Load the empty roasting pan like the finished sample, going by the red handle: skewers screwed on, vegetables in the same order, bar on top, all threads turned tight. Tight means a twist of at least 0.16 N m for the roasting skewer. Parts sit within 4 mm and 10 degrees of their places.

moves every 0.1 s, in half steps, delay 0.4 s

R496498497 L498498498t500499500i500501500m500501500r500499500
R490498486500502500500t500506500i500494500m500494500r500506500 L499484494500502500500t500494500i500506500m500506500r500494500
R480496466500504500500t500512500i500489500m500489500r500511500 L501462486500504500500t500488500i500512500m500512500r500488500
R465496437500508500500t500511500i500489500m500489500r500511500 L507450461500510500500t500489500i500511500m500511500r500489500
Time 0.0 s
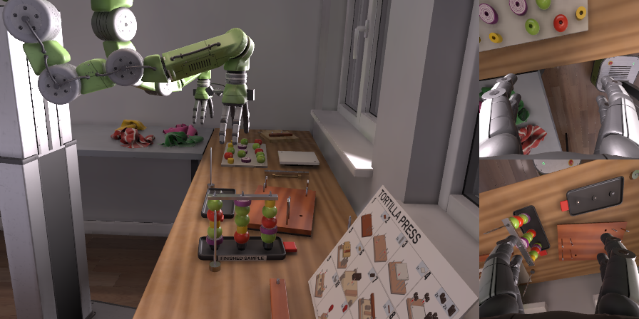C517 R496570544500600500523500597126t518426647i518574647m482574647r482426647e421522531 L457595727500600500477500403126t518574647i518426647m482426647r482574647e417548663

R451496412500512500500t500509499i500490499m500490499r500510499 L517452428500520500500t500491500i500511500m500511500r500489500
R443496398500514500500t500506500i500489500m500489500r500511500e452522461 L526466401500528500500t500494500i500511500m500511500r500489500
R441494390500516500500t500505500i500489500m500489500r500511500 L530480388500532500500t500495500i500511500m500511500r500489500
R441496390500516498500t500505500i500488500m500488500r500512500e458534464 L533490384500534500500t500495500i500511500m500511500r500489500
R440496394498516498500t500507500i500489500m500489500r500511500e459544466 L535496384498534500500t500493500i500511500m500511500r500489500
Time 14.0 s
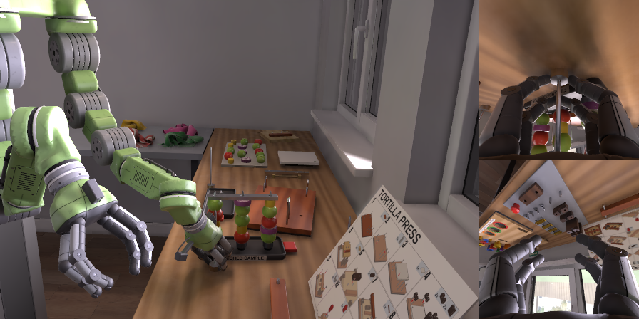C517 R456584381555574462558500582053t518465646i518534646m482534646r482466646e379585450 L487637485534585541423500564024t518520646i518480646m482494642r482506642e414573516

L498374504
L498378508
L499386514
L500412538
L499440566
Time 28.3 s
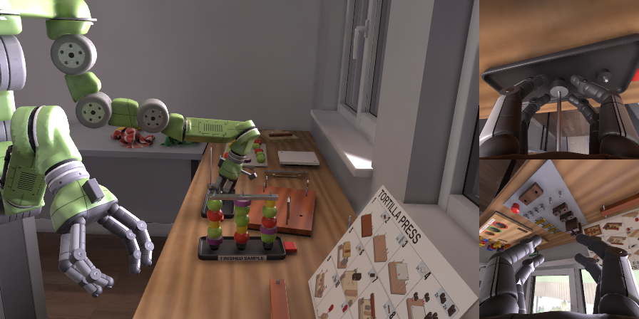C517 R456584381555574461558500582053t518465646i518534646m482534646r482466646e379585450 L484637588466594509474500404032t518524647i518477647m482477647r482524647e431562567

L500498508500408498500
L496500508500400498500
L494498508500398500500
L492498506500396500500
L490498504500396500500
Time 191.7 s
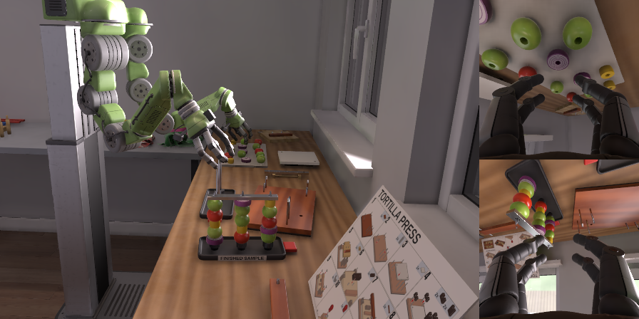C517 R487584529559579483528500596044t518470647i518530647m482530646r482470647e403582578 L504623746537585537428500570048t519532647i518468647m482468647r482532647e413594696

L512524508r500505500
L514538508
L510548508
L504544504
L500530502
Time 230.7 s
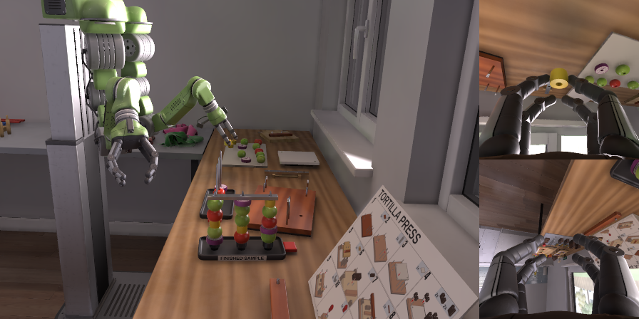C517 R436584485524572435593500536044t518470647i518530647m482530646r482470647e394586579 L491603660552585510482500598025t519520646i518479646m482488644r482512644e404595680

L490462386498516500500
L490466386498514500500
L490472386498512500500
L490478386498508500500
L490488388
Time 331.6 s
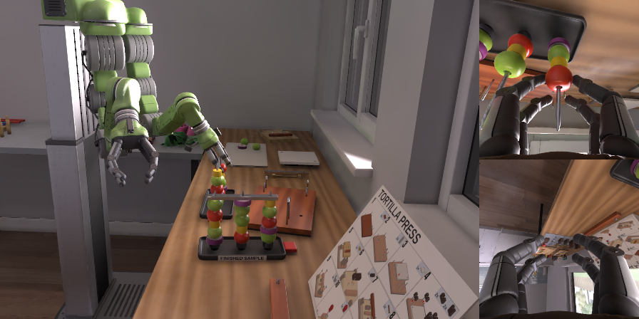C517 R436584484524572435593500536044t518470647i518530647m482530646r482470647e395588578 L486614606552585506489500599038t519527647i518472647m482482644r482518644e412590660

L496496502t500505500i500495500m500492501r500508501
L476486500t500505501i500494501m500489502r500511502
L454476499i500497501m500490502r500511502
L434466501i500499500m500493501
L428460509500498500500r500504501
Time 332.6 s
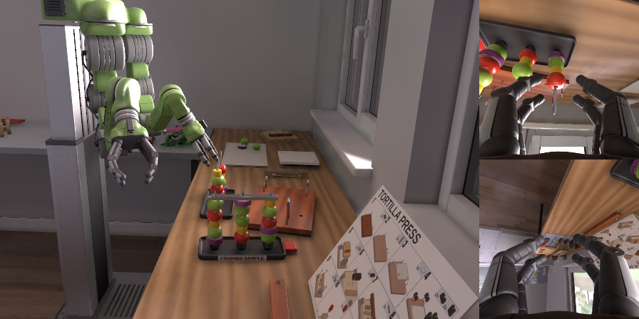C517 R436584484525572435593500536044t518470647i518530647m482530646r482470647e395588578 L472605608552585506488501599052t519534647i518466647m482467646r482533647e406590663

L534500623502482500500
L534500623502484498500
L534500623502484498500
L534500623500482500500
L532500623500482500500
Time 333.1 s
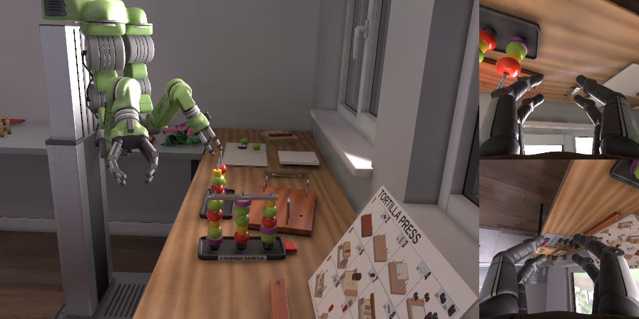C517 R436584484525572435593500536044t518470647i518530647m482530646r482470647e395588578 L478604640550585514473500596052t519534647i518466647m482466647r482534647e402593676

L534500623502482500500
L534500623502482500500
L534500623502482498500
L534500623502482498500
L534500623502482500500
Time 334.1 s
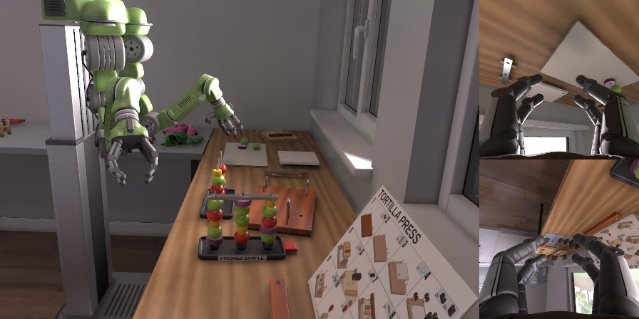C517 R436584484525572435593500536044t518470647i518530647m482530646r482470647e395588578 L496604702544585528447500585052t519534647i518466647m482466647r482534647e405595687

L532500621502484500500
L536504619502484500500
L544522613502486498500
L552538603500490498500
L555554585
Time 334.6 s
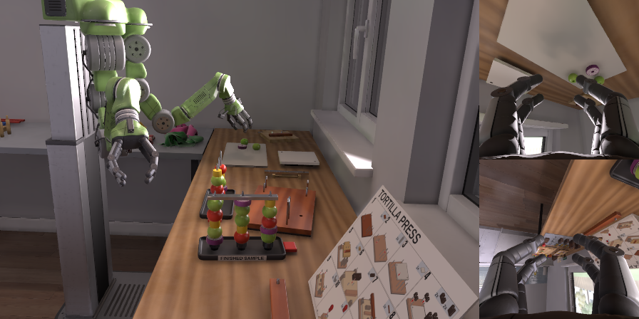C517 R436584485525572435593500536044t518470647i518530647m482530646r482470647e395588578 L505605734539585534434500575052t519534647i518466647m482466647r482534647e418592695

L555562569502498498500
L545554549
L531536531
L514518516
hold
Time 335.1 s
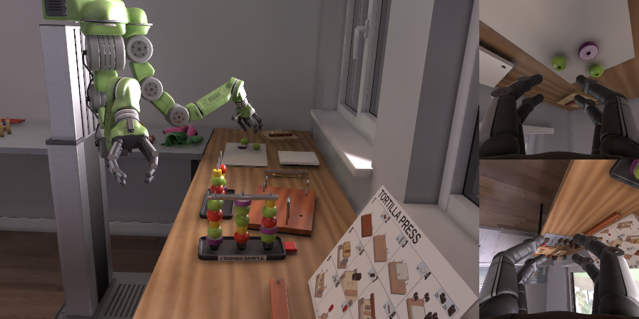C517 R436584485525572435593500536044t518470647i518530647m482530646r482470647e395588578 L519616760536586537429499570052t519534647i518466647m482466647r482534647e430587705

hold
hold
hold
hold
hold
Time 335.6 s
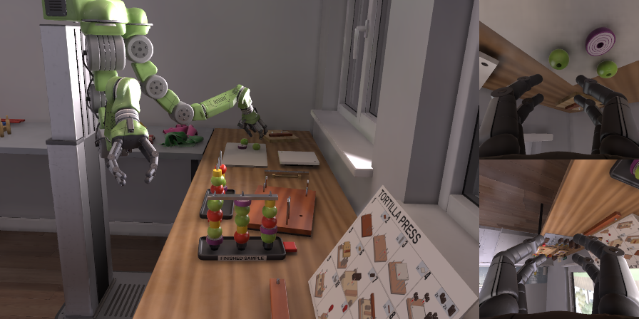C517 R436584485525572435593500536044t518470647i518530647m482530646r482470647e395588578 L524621764537585538429500570052t519534647i518466647m482466647r482534647e433586707

hold
L498498498
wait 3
L502514504
L506528506
L506542508
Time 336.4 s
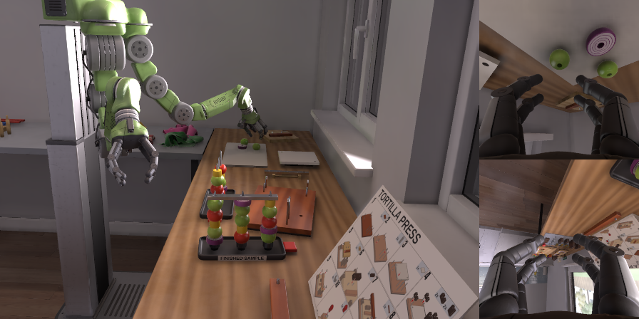C517 R436584485525572435593500536044t518470647i518530647m482530646r482470647e395588578 L524621764537585538429500570052t519534647i518466647m482466647r482534647e433586707

L504548506
L500544502
L498530500
L498514500
hold
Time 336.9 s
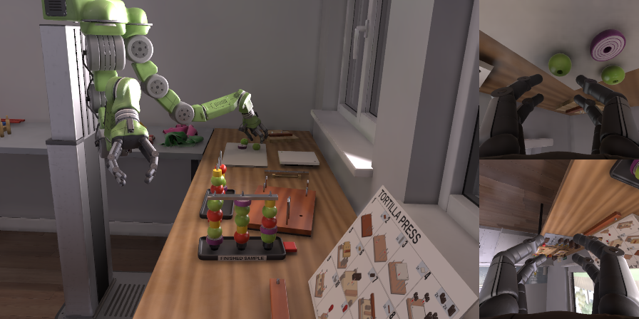C517 R436584485525572435593500536044t518470647i518530647m482530646r482470647e395588578 L525630765537585538429500570052t519534647i518466647m482466647r482534647e433586708

hold
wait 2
L498502500t500496500i500503500m500503500r500497500
Lt500491500i500508500m500509500r500491500
L498502498i500509500
Lt500495499i500507499m500507499r500493499
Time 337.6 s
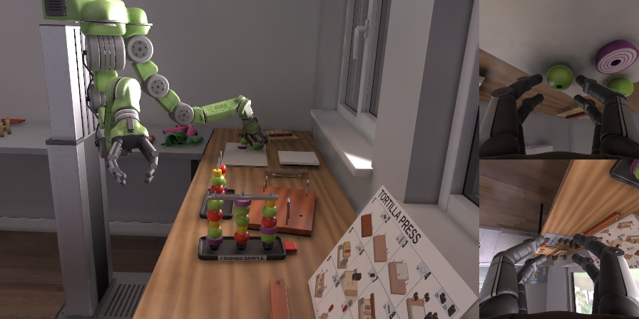C517 R436584485524572435593500536044t518470647i518530647m482530646r482470647e395588578 L525634765537585538429500570052t519534647i518466647m482466647r482534647e433586708

Lt500494498i500509498m500509498r500491498
L498498500
Lt500492498i500510498m500507498r500494498
L498494500r500496499
L498474498
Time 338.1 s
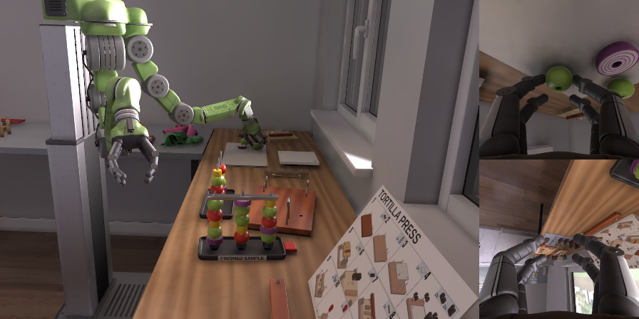C517 R436584485525572435593500536044t518470647i518530647m482530646r482470647e395588578 L525635765537585538429500570037t519526647i518473646m482478646r482522646e433586707

L496448492r500499500
L491426470500504500500
L485416444500510500500
L481426418498514500500
L476444398498516500500
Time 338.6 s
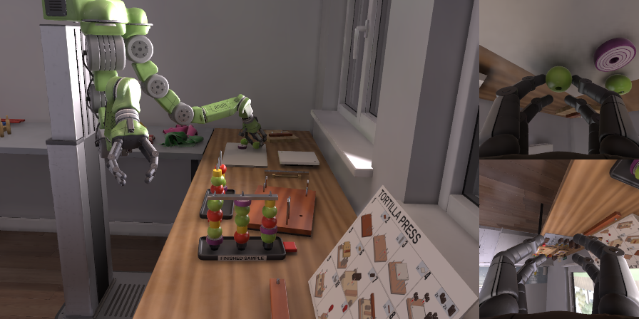C517 R436584485524572435593500536044t518470647i518530647m482530646r482470647e395588578 L525630764537585538429500570036t519525647i518473647m482483644r482517644e433586707

L474462386500516500500
L472474380500518500500
L472478378498520502500
L472478380498520502500
L472480380500518500500
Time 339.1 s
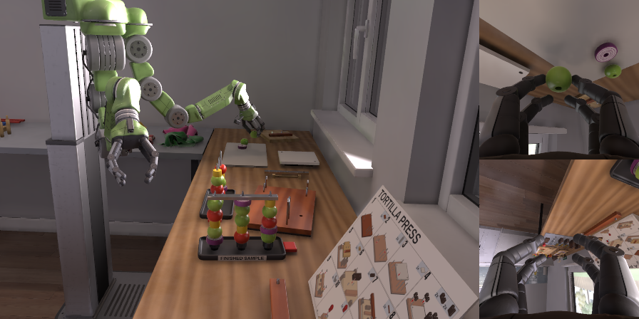C517 R436584485524572435593500536044t518470647i518530647m482530646r482470647e395588578 L520613742542585533438500578036t519525647i518473647m482483644r482517644e426590699

L472480380500518500500
L472480378498520500500
L474480378498520502500
L472480380498520502500
L472478380498520500500
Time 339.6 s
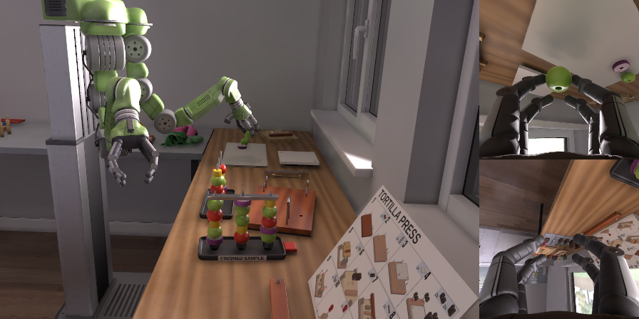C517 R436584485524572435593500536044t518470647i518530647m482530646r482470647e395588578 L513607709547584526452500588036t519525647i518473647m482483644r482517644e417593689

L472480380500520500500
L472478380500518500500
L472480380498518502500
L472480380498520502500
L472478382498520500500
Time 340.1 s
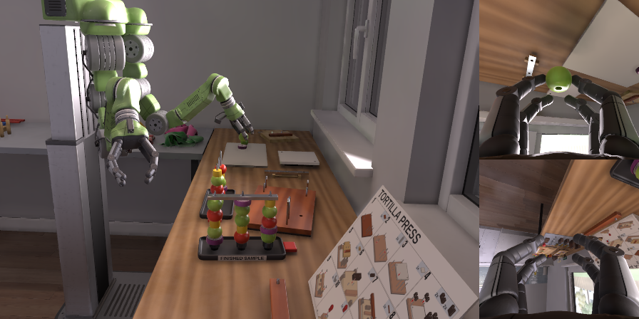C517 R436584485524572435593500536044t518470647i518530647m482530646r482470647e395588578 L506601677551585517468500595036t519525647i518473647m482483644r482517644e413592682

L472478382498520500500
L472478382498520500500
L472478384500520500500
L472478382498518500500
L472478382498518500500
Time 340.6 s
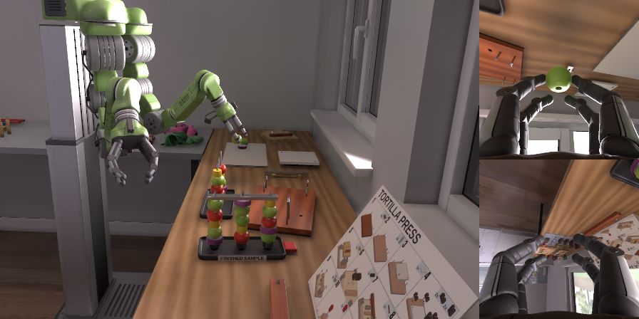C517 R436584484524572435593500536044t518470647i518530647m482530646r482470647e395588578 L499596644553585508485500599036t519525647i518473647m482483644r482517644e415589672

L472478384498520500500
L472478386498520500500
L472478392498518500500
L474480402498516500500
L481484420498514500500
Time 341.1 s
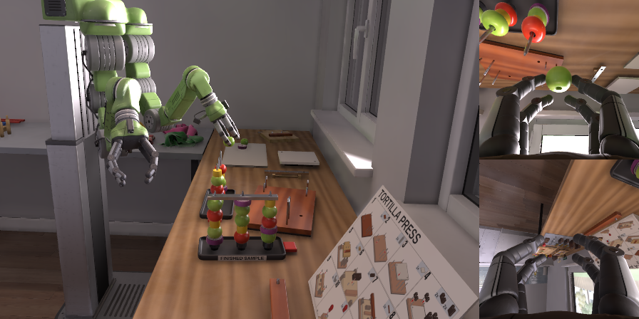C517 R436584484524572435593500536044t518470647i518530647m482530646r482470647e395588578 L492590611553585499502500600036t519525647i518473647m482483644r482517644e418584658

L485488444498510500500
L492492474498506500500
L496498494
hold
hold
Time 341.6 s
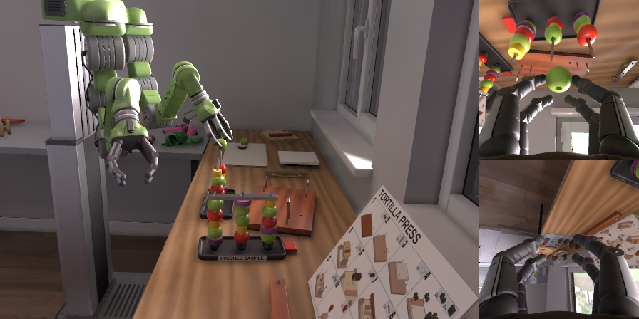C517 R436584484524572435593500536044t518470647i518530647m482530646r482470647e395588578 L486586587552585492515500599036t519525647i518473647m482483644r482517644e419577645

hold
hold
L498498504
hold
hold
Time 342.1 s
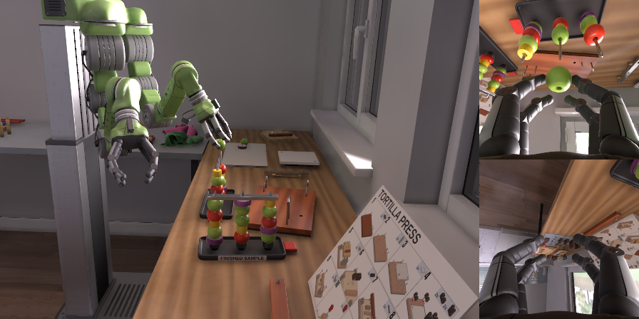C517 R436584484525572435593500536044t518470647i518530647m482530646r482470647e395588578 L486586586552585491517500599036t519525647i518473647m482483644r482517644e419577644

L498498504
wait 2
L498510502
L496522502502500500500
L496528502
L496530502
L496530502
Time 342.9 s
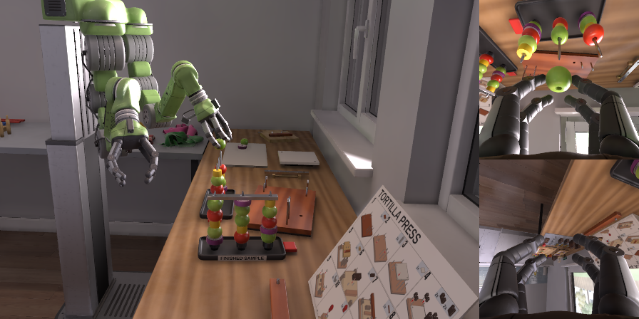C517 R436584484525572435593500536044t518470647i518530647m482530646r482470647e395588578 L486587586552585491517500599036t519525647i518473647m482483644r482517644e419578645

L498534502
L498550502
L498564504t500494499i500511497
L498562502
L498548502
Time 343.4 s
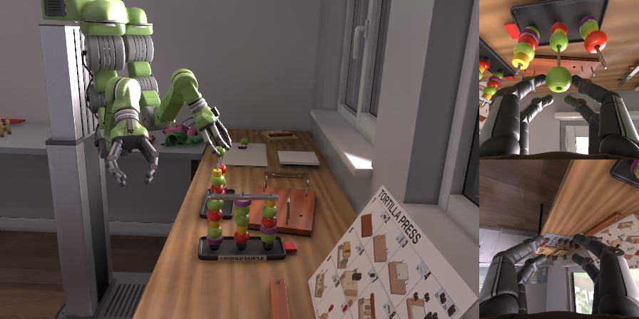C517 R436584484525572435593500536044t518470647i518530647m482530646r482470647e395588578 L486594586552585492517499599036t519525647i518473647m482483644r482517644e417581647

L496526502
hold
L498498502
hold
Lt500495498i500507498
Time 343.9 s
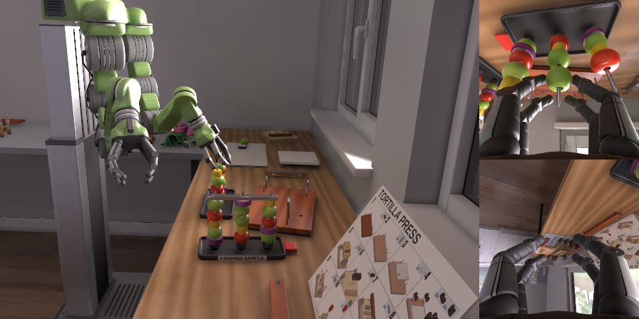C517 R436584484524572435593500536044t518470647i518530647m482530646r482470647e395588578 L486609586552585492516499599036t519526647i518474646m482483644r482517644e415586651

L498500502t500498500i500502500
Lt500501500i500499500m500499500
L498500502t500501500i500499500m500498500r500502500
Lt500502500i500498500m500497500r500503500
Lt500502500i500498500m500497500r500504500
L494498504t500505500i500495500m500492501r500508501
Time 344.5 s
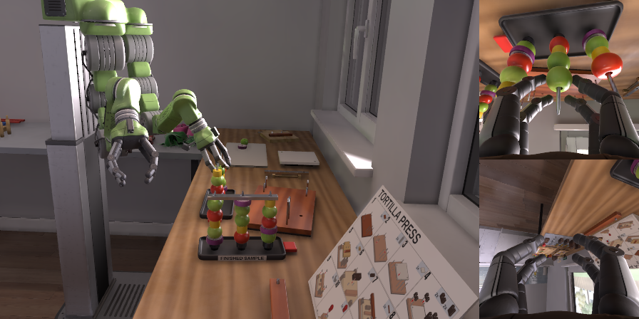C517 R436584484524572435593500536044t518470647i518530647m482530646r482470647e395588578 L486610586552585492517500599037t519526647i518473647m482483644r482517644e414586651

L474498506t500506500i500493500m500488502r500512502
L450498511i500496500m500489502r500511502
L430498523500498500500m500492501r500508501
L425500539500496500500t500501499
L447502565500492500500
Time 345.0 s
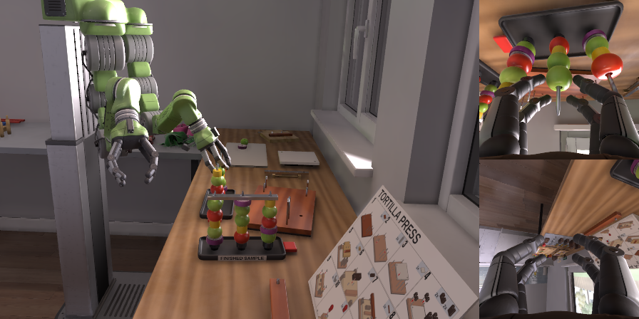C517 R436584484524572435593500536044t518470647i518530647m482530646r482470647e395588578 L484610587552585492517500599049t519532647i518468647m482475645r482526645e413587652

L478504590500486500500
L504504608500482502500m500499500r500501500
L518504618500480502500
L524504624502478500500
L524504624502478500500
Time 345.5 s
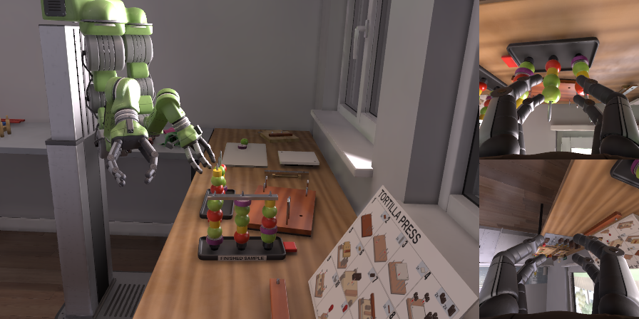C517 R436584484525572435593500536044t518470647i518530647m482530646r482470647e395588578 L470610597553585493512500599052t519534646i518466647m482467646r482533646e404592664

L522504624502478500500
L522504624502478500500
L522504626502478500500
L524504626502478498500
L524504624502478498500
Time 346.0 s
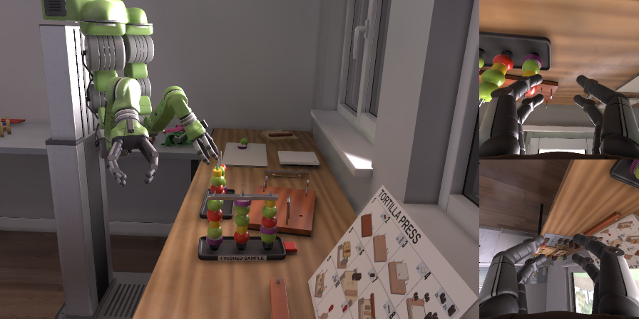C517 R436584484525572435593500536044t518470647i518530647m482530646r482470647e395588578 L475611629552585502494501600053t519534646i518466647m482466646r482534646e398596680

L522504624502480500500
L522504624502478500500
L522506624502478500500
L522506624502478500500
L522504626502478498500
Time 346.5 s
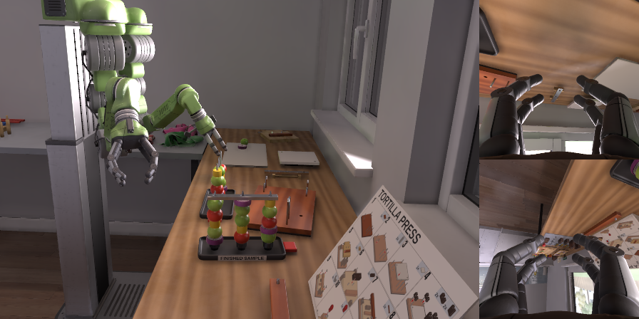C517 R436584484525572435593500536044t518470647i518530647m482530646r482470647e395588578 L481612662551585512475501597053t519534646i518466647m482466646r482534646e390597688

L522504626502478498500
L522504624502480500500
L522504624502480500500
L522504624502478500500
L522504624502478500500
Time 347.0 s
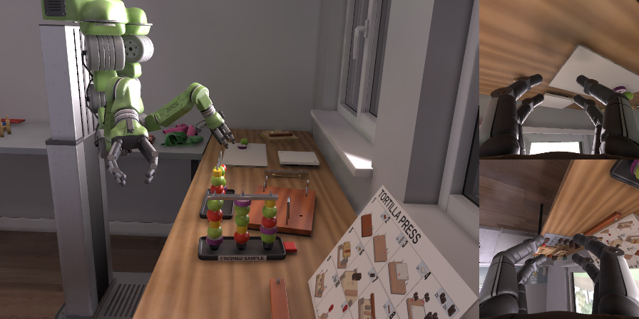C517 R436584484525572435593500536044t518470647i518530647m482530646r482470647e395588578 L487613695548585522457501590053t519534646i518466647m482466646r482534646e390597687

L522504624502478500500
L522502624502478500500
L522502624502480498500
L520502626502480498500
L520504624502478500500
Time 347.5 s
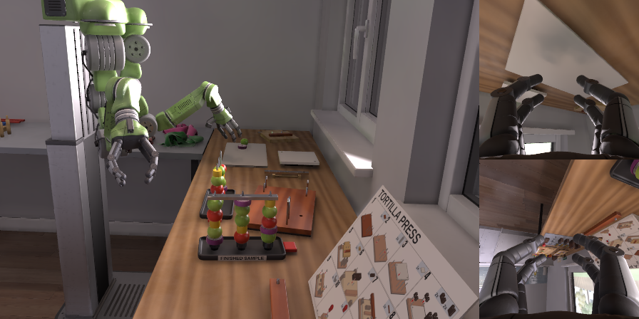C517 R436584485525572435593500536044t518470647i518530647m482530646r482470647e395588578 L493615727542585531441500581053t519534646i518466647m482466646r482534646e402597691

L522502624502478500500
L522504622500480500500
L526510614500484498500
L530516602502488498500
L527516576502492500500
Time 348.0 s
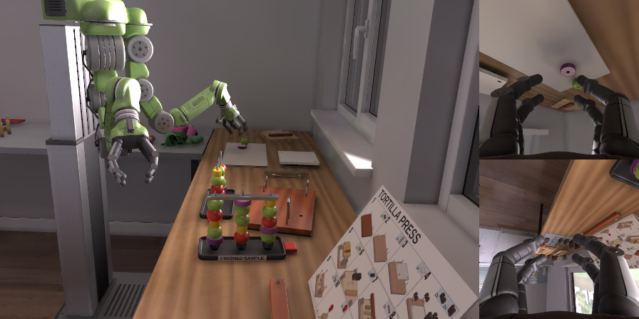C517 R436584485525572435593500536044t518470647i518530647m482530646r482470647e395588578 L499616760536585539427500568053t519534646i518466647m482466646r482534646e417593702

L523514550
L512508524502498498500
hold
L498498500
hold
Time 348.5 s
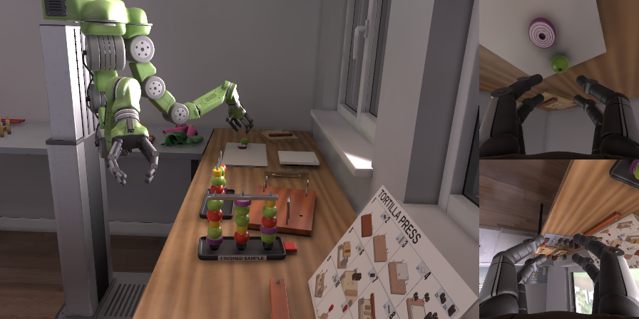C517 R436584485525572435593500536044t518470647i518530647m482530646r482470647e395588578 L507620786531585542420500560053t519534646i518466647m482466646r482534646e428585715

hold
hold
hold
L500498498
hold
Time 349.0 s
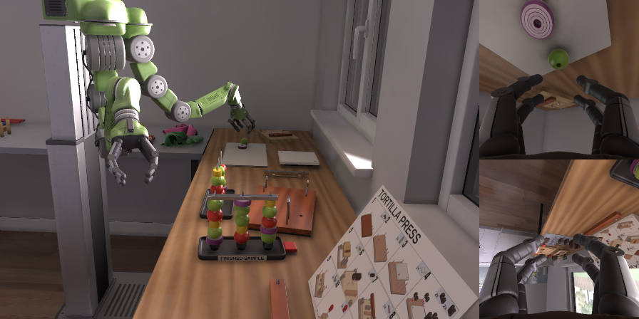C517 R436584485524572435593500536044t518470647i518530647m482530646r482470647e395588578 L508621788531585543419500559053t519534646i518466647m482466646r482534646e428585715

L498498498
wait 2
L502514504
L506530508
L506544508498500500500
L504550508
L500544504
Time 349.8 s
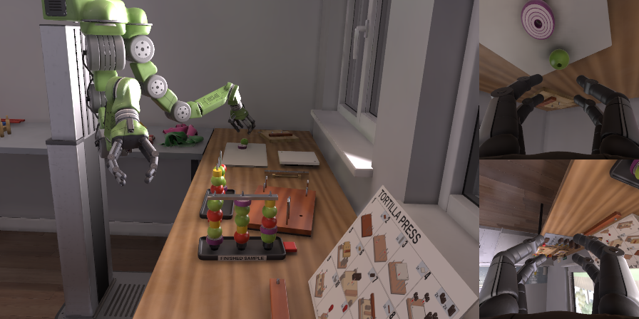C517 R436584485525572435593500536044t518470647i518530647m482530646r482470647e395588578 L508621788531585543419500559053t519534646i518466647m482466646r482534646e429585715

L498530500
L496516498
hold
hold
hold
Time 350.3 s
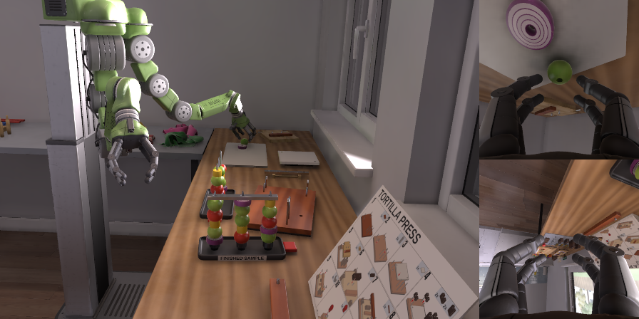C517 R436584485525572435593500536044t518470647i518530647m482530646r482470647e395588578 L510633790531585542419500559053t519534646i518466647m482466646r482534646e429585716

L500498500
L500500500t500495500i500506500m500505500r500495500
L500502500502502500500t500489500i500511500m500511500r500489500
Lt500489500i500511500m500511500r500489500
Lt500498499i500504499m500504499r500496499
Lt500497498i500508497m500505498r500494498
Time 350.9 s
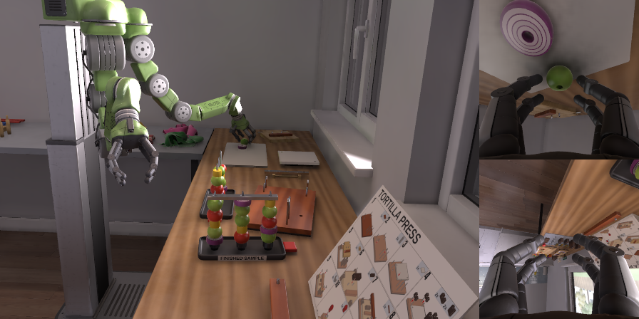C517 R436584485524572435593500536044t518470647i518530647m482530646r482470647e395588578 L510635789531585542419500559051t519533646i518467647m482467646r482533646e429585716

hold
Lt500493499i500508498m500506499r500495499
Lm500504500
L498484498
L498460496
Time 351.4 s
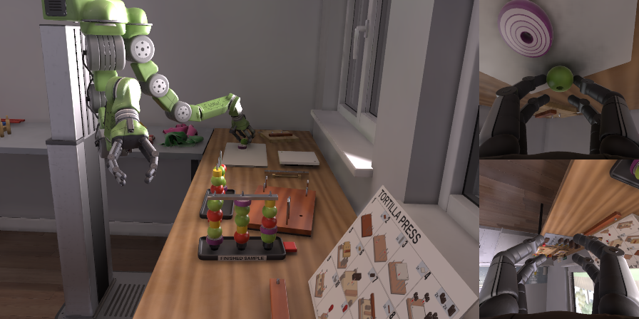C517 R436584485524572435593500536044t518470647i518530647m482530646r482470647e395588578 L510635789532585543420500560037t519528646i518475646m482478645r482521645e429586716

L496436480500502500500
L493418456500506500500
L489420426500510500500
L486434402500514502500
L484454386498518502500
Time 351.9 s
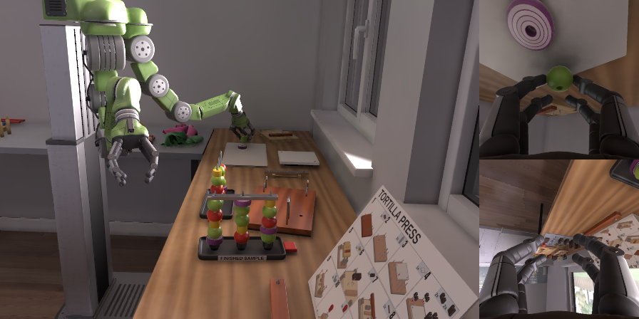C517 R436584485524572435593500536044t518470647i518530647m482530646r482470647e395588578 L510628788532585543420500560036t519526646i518474646m482482645r482518644e428586715

L484468378498518500500
L482478376500518500500
L482480376500520502500
L482480376498520502500
L482480376498518500500
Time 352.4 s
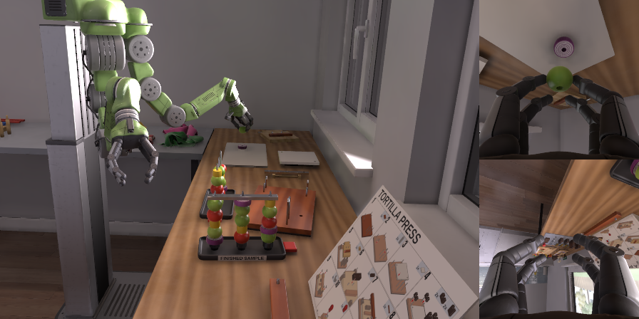C517 R436584485524572435593500536044t518470647i518530647m482530646r482470647e395588578 L506612762537585538429500570036t519526646i518474646m482482645r482518644e421590704

L482480378498518500500
L484480376498520500500
L484480376498520500500
L482480376498520502500
L482480376498518502500
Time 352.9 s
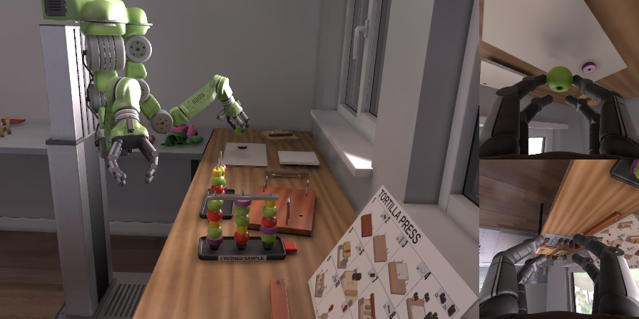C517 R436584485524572435593500536044t518470647i518530647m482530646r482470647e395588578 L502606728543585531442499581036t519526646i518474646m482482645r482518644e411594692

L482480378500518500500
L482480376498520500500
L482480376498520500500
L482480376498520500500
L482480376498520500500
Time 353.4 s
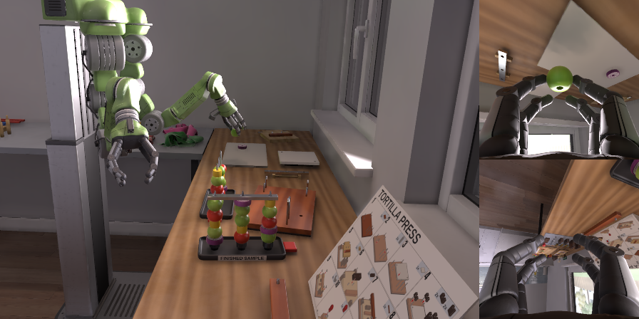C517 R436584485524572435593500536044t518470647i518530647m482530646r482470647e395588578 L498601695548585524457499590036t519526646i518474646m482482645r482518644e406593686

L482480376498520502500
L482478378498518502500
L482478378498518500500
L482480378498520500500
L482478378498520500500
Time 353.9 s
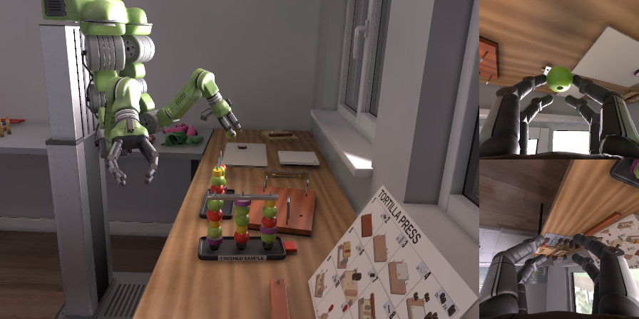C517 R436584484524572435593500536044t518470647i518530647m482530646r482470647e395588578 L494596661551585515474499596036t519526646i518474646m482482645r482518644e408591679

L482478378498520500500
L482480384498520500500
L482480392500518500500
L484482408500514500500
L487486430498512500500
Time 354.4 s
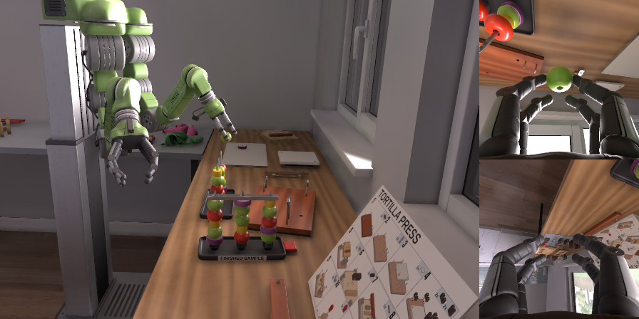C517 R436584484524572435593500536044t518470647i518530647m482530646r482470647e395588578 L489590628552585506490499600036t519526646i518474646m482482645r482518644e413586666

L491490456498508500500
L496494484498504500500
hold
hold
hold
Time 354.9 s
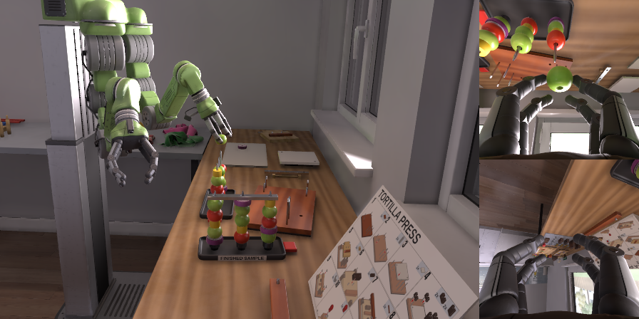C517 R436584484524572435593500536044t518470647i518530647m482530646r482470647e395588578 L486586605553585500502499600036t519526646i518474646m482482645r482518644e416580654

hold
hold
L498498504
hold
hold
hold
